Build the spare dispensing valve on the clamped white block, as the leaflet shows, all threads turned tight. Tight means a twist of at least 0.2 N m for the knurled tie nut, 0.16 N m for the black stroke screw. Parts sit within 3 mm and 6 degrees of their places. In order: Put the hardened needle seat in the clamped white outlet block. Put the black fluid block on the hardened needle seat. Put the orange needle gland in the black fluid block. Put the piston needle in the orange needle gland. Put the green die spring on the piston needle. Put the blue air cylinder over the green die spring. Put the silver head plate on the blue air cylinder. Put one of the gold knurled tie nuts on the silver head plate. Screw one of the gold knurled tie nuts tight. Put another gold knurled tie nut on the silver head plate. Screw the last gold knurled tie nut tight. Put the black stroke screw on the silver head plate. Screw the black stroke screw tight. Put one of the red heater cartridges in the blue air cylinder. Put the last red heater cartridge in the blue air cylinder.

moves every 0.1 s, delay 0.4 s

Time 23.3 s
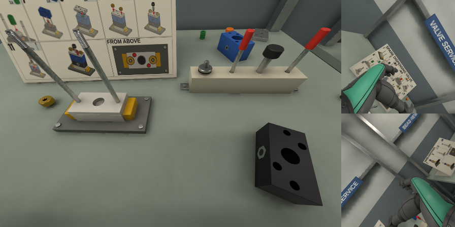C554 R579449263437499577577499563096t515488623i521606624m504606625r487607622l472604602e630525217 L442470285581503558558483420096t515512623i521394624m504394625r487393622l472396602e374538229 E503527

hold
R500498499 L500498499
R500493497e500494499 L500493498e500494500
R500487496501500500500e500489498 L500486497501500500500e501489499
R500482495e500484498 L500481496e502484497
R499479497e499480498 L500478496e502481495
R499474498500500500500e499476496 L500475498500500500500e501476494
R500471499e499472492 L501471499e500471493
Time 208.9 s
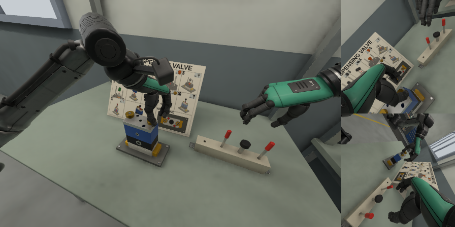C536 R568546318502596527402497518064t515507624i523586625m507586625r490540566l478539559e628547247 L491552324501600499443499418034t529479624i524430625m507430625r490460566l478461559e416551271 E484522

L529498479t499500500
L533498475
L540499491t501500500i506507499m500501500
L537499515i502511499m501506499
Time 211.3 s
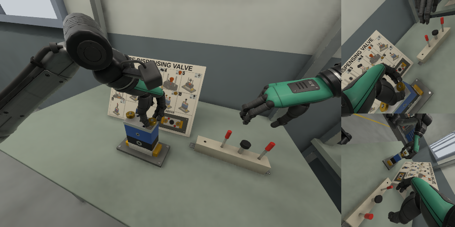C536 R568546318502596527402497518064t515507624i523586625m507586625r490540566l478539559e628547247 L488552320501600499443500418024t515473625i524434625m507434625r490460566l478461559e413552269 E484522

Lt503468489i498511495m499511494r500500497
Lt503467487i498514495m499513494r500500497l501500497
Lt503469488r500500497
L500499501500505500500r500500497l501500498
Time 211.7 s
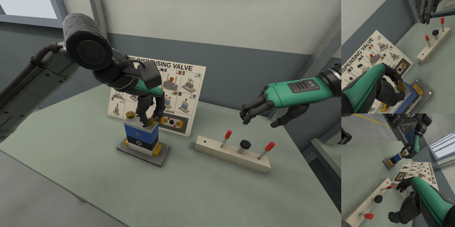C536 R568547318502596527402497518064t515507624i523586625m507586625r490540566l478539559e628547246 L488552321501600499443500418021t515474624i524438626m507438626r490460566l478461559e413552269 E484522

L500500501500510500500t502470488r500500497l500500498
L500500501500512500500r500500497l500500498
L500500501500513500500
L500500501500513500500t500470488m500512495r500499497l500499498
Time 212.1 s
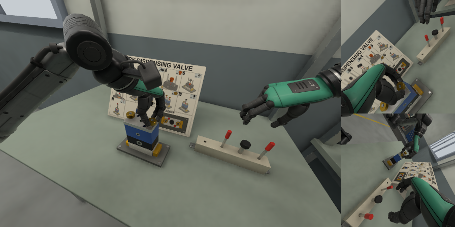C536 R568546318502596527402497518064t515507624i523586625m507586625r490540566l478539559e628547247 L488552320501600499443500418018t516470624i524438625m506438624r490460562l479461556e413552269 E484522

L501500500500513500500
L501500500500513500500
L501500500500513500500t498469487i498516494m500510495r500499499l500499499
L501500499500514500500
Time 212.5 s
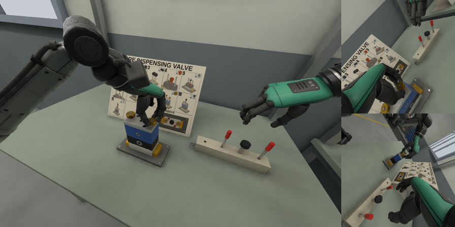C536 R568546318502596527402497518064t515507624i523586625m507586625r490540566l478539559e628547247 L488552320501600499431500427018t518471624i524437625m506439624r490460559l479461554e413553269 E484522

L501500499500514500500
L502500498499513500500t499471488m499508496r499499499l500499499
L502500498499513500500
L502500498500514501500
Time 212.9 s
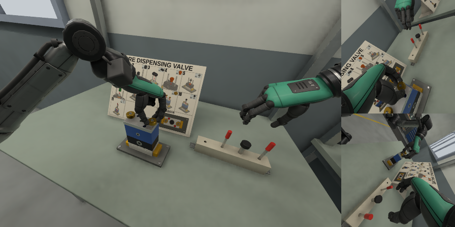C536 R568546318502596527402497518064t515507624i523586625m507586625r490540566l478539559e628547246 L488552321501600499419500441016t517470624i524437625m506440624r490459557l478459552e414553269 E484522

L502500498500514501500
L502500498500509500500
hold
Lt496471488i497518493m500506497r500499500
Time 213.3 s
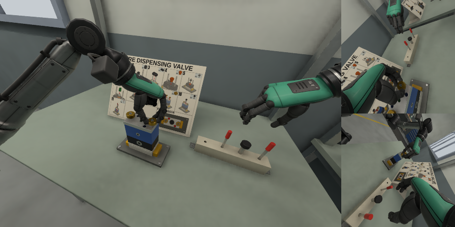C536 R568546318502596527402497518064t515507624i523586625m507586625r490540566l478539559e628547246 L488552321501600498410501456016t517469624i524436625m506441623r490458556l478458551e415553269 E484522

hold
L501500497500502501500
L501500498500506501500t495471488
L502500498499510500500
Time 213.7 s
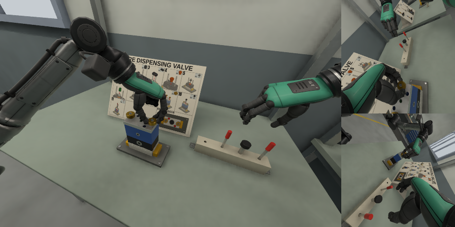C536 R568546318502596527402497518064t515507624i523586625m507586625r490540566l478539559e628547246 L488552321501600499406501467016t518469624i523435625m505442623r490458556l478458551e416553270 E484522

L502500498499508500500
Lt493472488i499519493m501505498
hold
hold
L500499499500500500500
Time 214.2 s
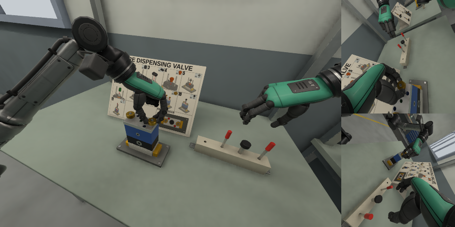C536 R568546318502596527402497518064t515507624i523586625m507586625r490540566l478539559e628546246 L488552321501600499404501473016t518469624i522435625m505442623r490457556l478458551e417553271 E484522

hold
hold
Lt493472488
L500500500500500500500
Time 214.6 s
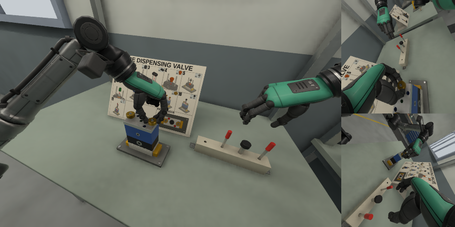C536 R568546318502596527402497518064t515507624i523586625m507586625r490540566l478539559e628547246 L488552321501600499403501475016t518469624i523435625m506442623r490457556l478458551e418553271 E484522

hold
hold
hold
L501500498500502501500t497481494i499514496m500503499
L501500497500503501500t498494499i500504499m500501500
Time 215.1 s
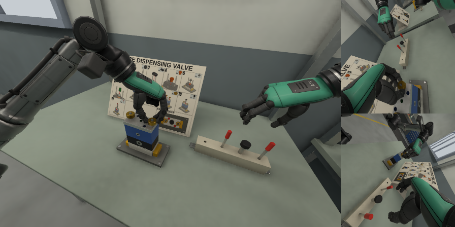C536 R568546318502596527402497518064t515507624i523586625m507586625r490540566l478539559e628547246 L488552321501600499404501474016t517469624i523435625m506442624r490457556l478458551e417553271 E484522

L502500497t500501500i500499500m500499500
L501498497499502500500i500499500m500498500
L500489498t499501499i500498500m500497500
L499478500500499500500t499501500i500498500m500497500
L495472502500492500500t499506500i500494500m500492500r500501502l500501501
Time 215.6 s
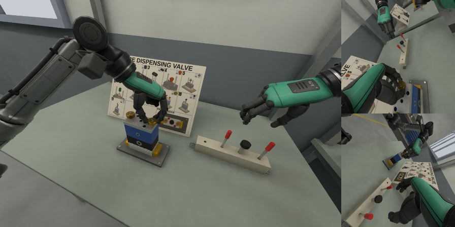C536 R568547318502596527402497518064t515507624i523586625m507586625r490540566l478539559e628546246 L488552321501600499403500474017t517470624i524435626m506442624r490457556l478458551e417553271 E484522

L491475504500486499500t499507501m500490501r500502504l500501502
L488484505500482499500t499505500i500497500r500501503l501502505
L487493505500481500500r500501506l501501503
L487499504500480500500t499501500l501502504
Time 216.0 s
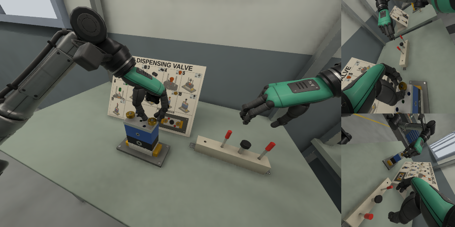C536 R568546318502596527402497518064t515507624i523586625m507586625r490540566l478539559e628547246 L488548321501600498403500475022t517472624i524432626m506438624r490457556l478458551e418550272 E484522

L488501504501481500500r500501505
L488502504501481500500m501499500r500500502l501501503
L488502504500480500500r500500502
L488503503500480500500l500500502
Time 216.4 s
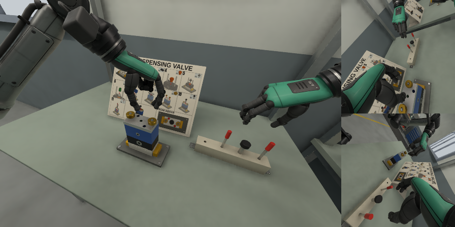C536 R568546318502596527402497518064t515507624i523586625m507586625r490540566l478539559e628547246 L484541323502600498411501454035t516478624i524427626m506429625r490459561l478460555e415547271 E484522

L488504503500481500500
L489504503500481500500
L489505504500480500500
L489511504500481501500
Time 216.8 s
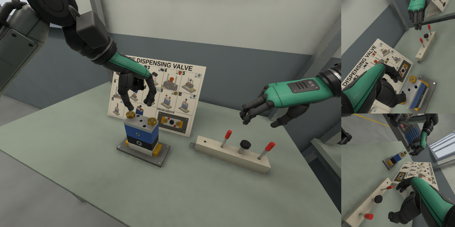C536 R568546318502596527402497518064t515507624i523586625m507586625r490540566l478539559e628547246 L479542324502600499428501431036t515479624i524427626m507428625r490460565l479461558e411547268 E484522

L489517504500483501500
L492519502500488500500e492506492
L496518500501494500500
L499511500
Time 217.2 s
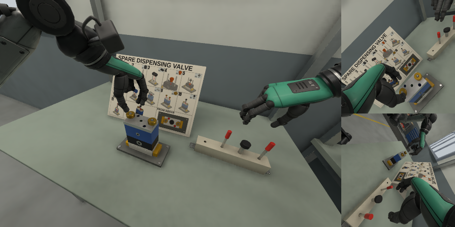C536 R568546318502596527402497518064t515507624i523586625m507586625r490540566l478539559e628547246 L474544326502600499450500413036t515479624i524427626m507428625r490460566l478461560e408547266 E484522

hold
hold
hold
Lt500497500i500504500m500502500
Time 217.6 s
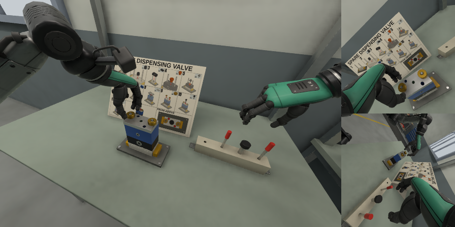C536 R568547318502596527402497518064t515507624i523586625m507586625r490540566l478539559e628547246 L470551327502600500467500406036t515479624i524427626m507428625r490460566l478461560e405550263 E484522

Lt500495500i500506500m500505500
Lt500495500i500506500
Lt500495500i500507500m500505500
Lt500496500i500507500m500505500
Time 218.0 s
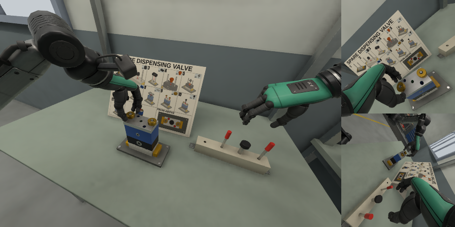C536 R568547318502596527402497518064t515507624i523586625m507586625r490540566l478539559e628547246 L470552327501600500467500406036t515479624i524427626m507428625r490460566l478461560e405551263 E484522

Lt500501500i500507500
L500500500i500502499m500505500
Lm500505500
Lm500505500
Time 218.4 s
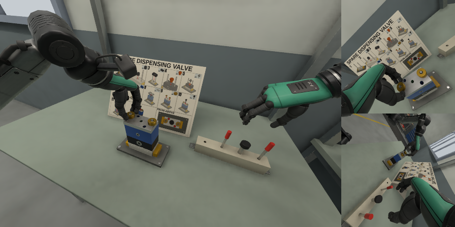C536 R568547318502596527402497518064t515507624i523586625m507586625r490540566l478539559e628547246 L470552327501600500467500406024t515474625i524436626m507434625r490460566l478461560e405551263 E484522

Lt500492498i499505499m499502499
Lt501480494i498511497m499507496r500500497l501499498
Lt503470490i497516495m499512494
Lt503472491m499512494r500500497l501499497
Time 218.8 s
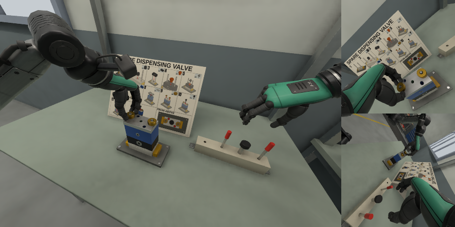C536 R568547318502596527402497518064t515507624i523586625m507586625r490540566l478539559e628547246 L470552327501600500467500406022t515476625i524438625m507439626r490460566l478461560e405551263 E484522

L500499499499505500500t502479494i498512496m500509496r500500497
L500500499499510501500r500500497l500500498
L500500499500513501500r500500497l500500498
L501500499500513500500t501476492i498514495m499511495r500500497l500500498
L501500499500514500500t500473490i497516494m499512494l500499498
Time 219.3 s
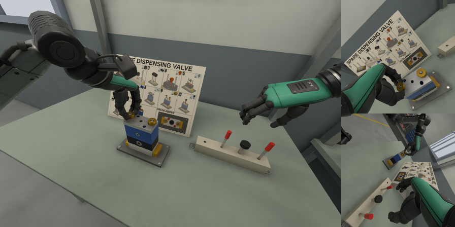C536 R568547318502596527402497518064t515507624i523586625m507586625r490540566l478539559e628547246 L470552327501600500467500406018t515472624i524439626m506439625r490460563l479460557e405551263 E484522

L500500499500514500500t499471488i497517493m499513494r500499497l500499498
L500500499500513500500m500512494l500499498
L500500499499513500500t497471489l500499498
L501500499499514500500t496472489i497518493m500511495r500499499
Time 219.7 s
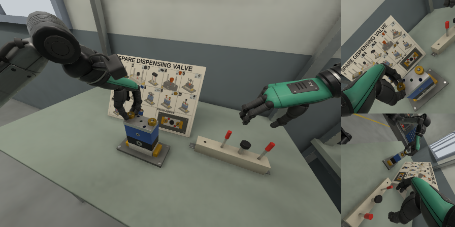C536 R568547318502596527402497518064t515507624i523586625m507586625r490540566l478539559e628547246 L470552327501600499452500412018t518472624i524439626m506440625r490460560l479460554e404551263 E484522

L501500499500513500500
L501500498500509500500t494471489r500498499
hold
Lt493472489m500510495
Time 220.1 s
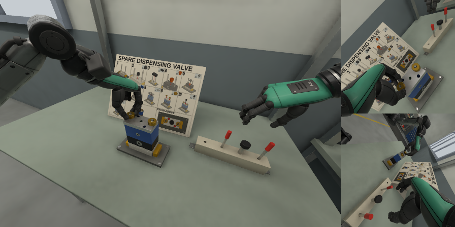C536 R568547318502596527402497518064t515507624i523586625m507586625r490540566l478539559e628547246 L470552327501600499437500422017t520471624i524438626m506440624r490459557l478459552e405552263 E484522

hold
L501500498500502500500
L501500498500506501500
L502500498499511501500
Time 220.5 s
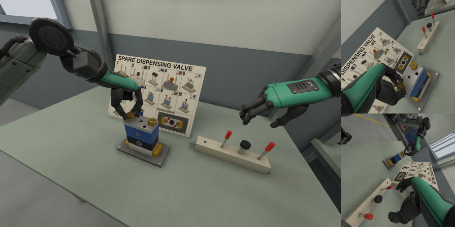C536 R568547318502596527402497518064t515507624i523586625m507586625r490540566l478539559e628547246 L470552327501600499428500431017t520472624i523438626m506441624r490457556l478458551e405552263 E484522

L502500498499515501500i498520492m500509496
L501500498499516500500
L501500497500516500500
L501500497500516500500
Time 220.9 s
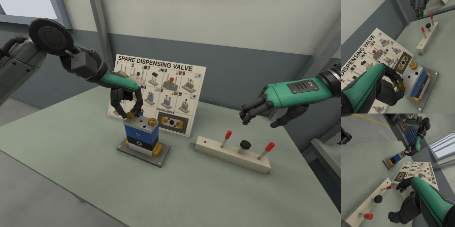C536 R568547318502596527402497518064t515507624i523586625m507586625r490540566l478539559e628547246 L470552327501600500426500433016t515471624i523438626m506442624r490457556l478458551e405552263 E484522

L501500497499516501500m500507497
L501500497499515501500
L501500497500510501500
hold
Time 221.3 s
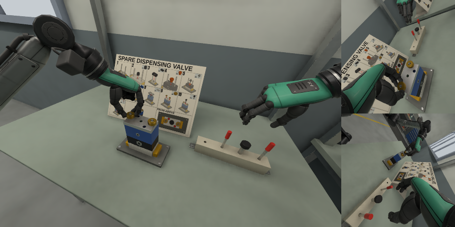C536 R568547318502596527402497518064t515507624i523586625m507586625r490540566l478539559e628547246 L470552327501600499414500449016t515471624i524438626m506442624r490457556l478458551e407552264 E484522

hold
L500499499500500500500t496473489i496522491m500505497
hold
hold
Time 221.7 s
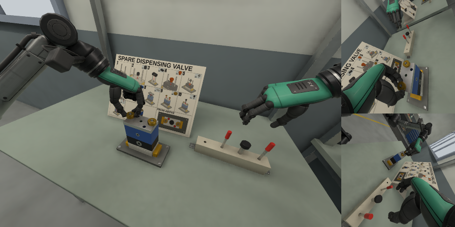C536 R568547318502596527402497518064t515507624i523586625m507586625r490540566l478539559e628547246 L470552327500600499406500465016t516471624i524437626m506443624r490457556l478458551e409552266 E484522

hold
L500499499500500500500
hold
Lt495473489m500504498
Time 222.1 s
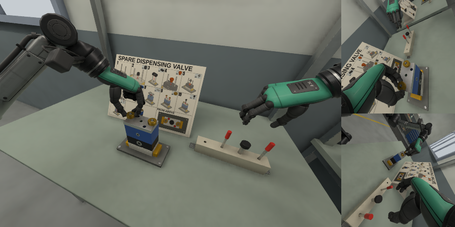C536 R568547318502596527402497518064t515507624i523586625m507586625r490540566l478539559e628547246 L470552327501600500407501465016t516471624i524437626m506443624r490457556l478458551e409552266 E484522

hold
Lt497475491i497520492
L501500499t497487496i499510497m500502499
L501500497499502501500t501500500i499500500m500499500
L501500496499503501500t500501500i500499500
Lt500501500i500499500m500498500
L500494498t500502500i500499500m500498500
L500484499t500503500i500497500m500497500
L503475499500497500500t499507500i500491499m501488500r500501502l500500502
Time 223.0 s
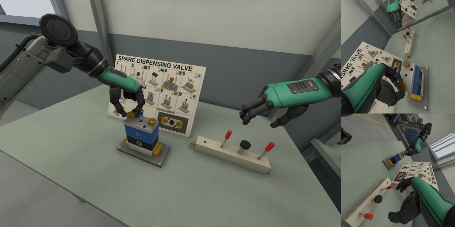C536 R568547318502596527402497518064t515507624i523586625m507586625r490540566l478539559e628547246 L470552327501600500407500464018t516472624i524436626m505442624r490457556l478458551e409552266 E484522

L508471498501491500500t499505500i500493499r500502506l500501504
L513478496501486500500t499502500i500496499m501492501r500501504l501502506
L517489494501483499500l500501503
L519499492500482499500r500502504l500500502
